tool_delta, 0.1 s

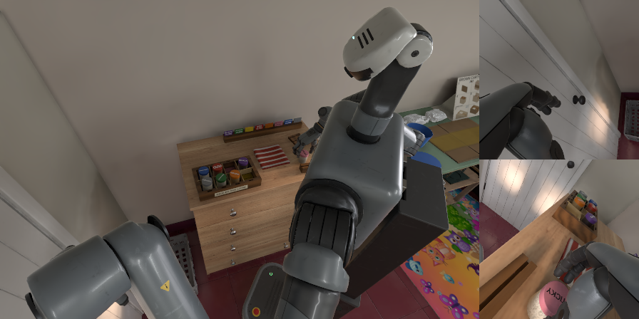R 353 858 887, 0 100 -1, -95 0 -31, 62, tips 17 8 124, 27 85 125, 6 86 125, -13 40 67. L -245 463 140, 0 100 0, 89 0 -45, 96, tips 17 13 122, 29 -106 123, 6 -107 125, -18 -107 121. Base. Camera 920, 2 72 70, 100 -2 0

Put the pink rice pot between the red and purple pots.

R500500503500500500501t500500500i500500500m500500500r500500500 B500500500
